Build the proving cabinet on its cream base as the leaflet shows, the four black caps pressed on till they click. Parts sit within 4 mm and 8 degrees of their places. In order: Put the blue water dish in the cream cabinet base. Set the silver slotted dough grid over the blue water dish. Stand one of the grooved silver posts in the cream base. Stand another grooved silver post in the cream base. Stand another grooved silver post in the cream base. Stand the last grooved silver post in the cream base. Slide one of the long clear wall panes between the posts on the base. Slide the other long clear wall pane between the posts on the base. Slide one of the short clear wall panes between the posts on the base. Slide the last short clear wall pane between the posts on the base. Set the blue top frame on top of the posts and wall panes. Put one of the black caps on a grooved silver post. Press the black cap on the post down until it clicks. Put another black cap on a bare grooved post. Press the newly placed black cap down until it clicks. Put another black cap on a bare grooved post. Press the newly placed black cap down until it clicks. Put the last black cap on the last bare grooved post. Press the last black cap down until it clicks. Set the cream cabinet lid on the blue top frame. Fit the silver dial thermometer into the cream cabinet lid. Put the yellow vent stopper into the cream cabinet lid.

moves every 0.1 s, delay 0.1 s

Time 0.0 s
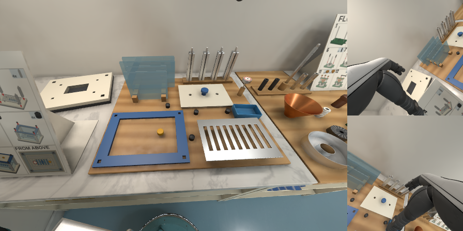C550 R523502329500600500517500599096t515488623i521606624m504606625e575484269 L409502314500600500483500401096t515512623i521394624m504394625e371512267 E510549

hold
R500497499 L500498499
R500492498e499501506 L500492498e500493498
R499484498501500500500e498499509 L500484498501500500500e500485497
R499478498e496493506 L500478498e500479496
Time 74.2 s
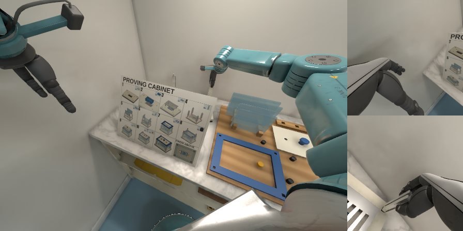C546 R555592413506600504522495597018t515528624i524562625m506562625e585536325 L429541308500600500584500446096t515512623i521394624m504394625e399486242 E478546

hold
Rm500494498
hold
hold
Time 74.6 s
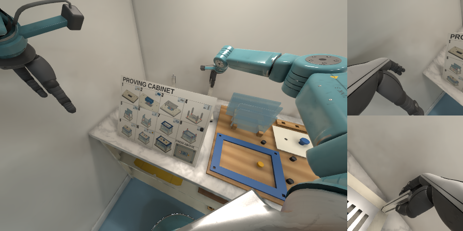C546 R555592413506600503522495597018t516528624i524562625m506562625e585535325 L429541308500600500584500446096t515512623i521394624m504394625e399486242 E478546

hold
R501496500
R501491500
R500490500
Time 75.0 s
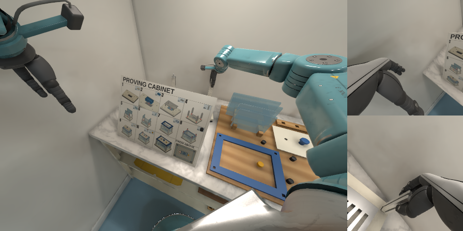C546 R555591413506600503522495597018t516528624i524562625m506562626e585535325 L429541308500600500584500446096t515512623i521394624m504394625e399486242 E478546

R499492500
hold
hold
hold
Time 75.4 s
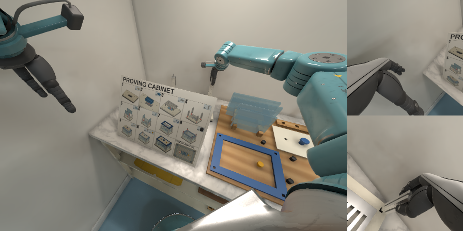C546 R555588413506600503522495597018t516528624i524562625m506562626e585534324 L429541308500600500584500446096t515512623i521394624m504394625e399486242 E478546

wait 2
R499501500500499500500
R497502500500498500500
R498503500500498500500
R499504500
R500505500
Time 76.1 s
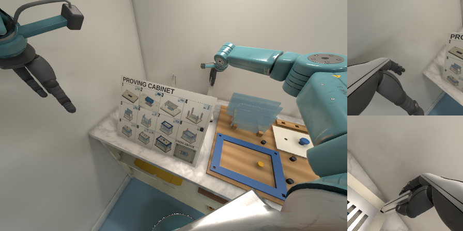C546 R554590413506600504520495598018t516528624i524562625m506562626e585535325 L429541308500600500584500446096t515512623i521394624m504394625e399486242 E478546

R500506500
R500506500
R500505500
R501505500
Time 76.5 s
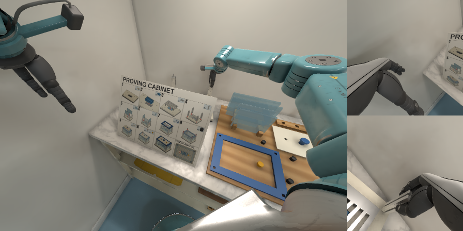C546 R554592413506600504520495598018t516528624i524562625m506562626e585536325 L429541308500600500584500446096t515512623i521394624m504394625e399486242 E478546

R501505499
R502505499
R501505499
R501504500
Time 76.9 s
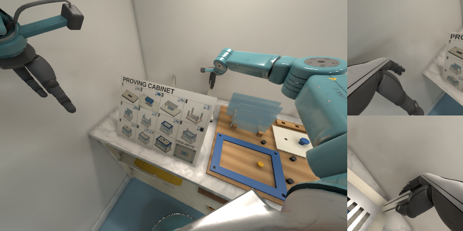C546 R555594413506600504520495598018t516528624i524562625m506562626e585537325 L429541308500600500584500446096t515512623i521394624m504394625e399486242 E478546

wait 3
Rt501509498i499496499m500496499
Rt500501500i500499500m500499500
Rt500499500i500501500m500501500
Rt500499500i500502500m500502500
Rt500498500i500502500m500502500
Rt500498500i500503500m500503500
